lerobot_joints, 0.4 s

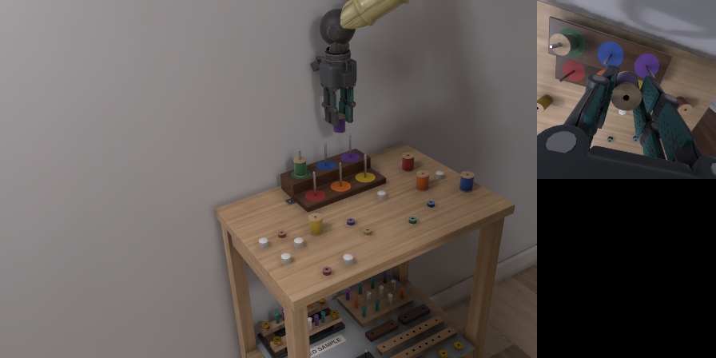R joints 130 7 28 82 -31 -57 45, 858 -67 192, 0 0 -100, -23 -97 0, 30. Torso joints 623. Base. Camera -37 897 776, 68 -54 -50, -66 -75 -8
{"j1.pos": 129.7, "j2.pos": 7.4, "j3.pos": 27.8, "j4.pos": 81.5, "j5.pos": -30.8, "j6.pos": -57.1, "j7.pos": 44.7, "grip.pos": 27, "t1.pos": 622.9, "forward.pos": 0.0, "left.pos": 0.0, "turn_left.pos": 0.0}

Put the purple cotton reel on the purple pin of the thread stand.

{"j1.pos": 129.3, "j2.pos": 10.3, "j3.pos": 26.4, "j4.pos": 82.7, "j5.pos": -32.5, "j6.pos": -56.2, "j7.pos": 43.0, "grip.pos": 22, "t1.pos": 622.5, "forward.pos": 0.1, "left.pos": 0.0, "turn_left.pos": 0.0}
